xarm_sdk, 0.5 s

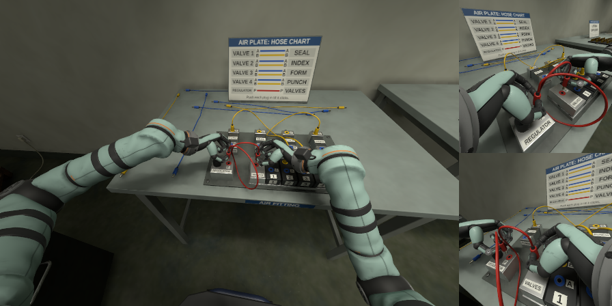R 511 -7 83, -9 85 -52, 99 11 2, 3, tips 14 27 90, 15 48 92, 5 38 52. L 508 68 79, -14 -69 -71, -97 23 -3, 3, tips 15 -27 90, 15 -48 92, 5 -38 53. Base. Head 9 33. Camera 200 14 421, 68 12 -72, 14 -99 -3
right.set_servo_cartesian([511.3, -7.0, 82.6, 178.0, -59.0, 98.1])
right.set_gripper_position(32)
right.move_thumb(14.0, 27.5, 90.0)
right.move_index(15.2, 47.9, 92.1)
right.move_middle(5.1, 38.2, 52.4)
left.set_servo_cartesian([507.7, 68.5, 79.0, -177.5, -44.6, -105.3])
left.set_gripper_position(32)
left.move_thumb(14.6, -27.1, 90.2)
left.move_index(15.3, -48.0, 91.9)
left.move_middle(5.0, -37.5, 52.7)
base.move(0.0, 0.0, 0.0)
head.move(8.5, 33.3)

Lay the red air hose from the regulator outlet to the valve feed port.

right.set_servo_cartesian([512.4, -5.3, 77.7, 181.1, -59.4, 95.4])
right.set_gripper_position(0)
right.move_thumb(15.1, 33.9, 87.4)
right.move_index(16.3, 40.8, 88.1)
right.move_middle(5.1, 38.3, 52.4)
left.set_servo_cartesian([508.1, 69.0, 72.9, -177.9, -51.2, -105.1])
left.set_gripper_position(0)
left.move_thumb(16.0, -33.0, 88.0)
left.move_index(16.3, -41.3, 88.4)
left.move_middle(5.0, -37.1, 53.4)
base.move(-0.1, 0.1, 0.0)
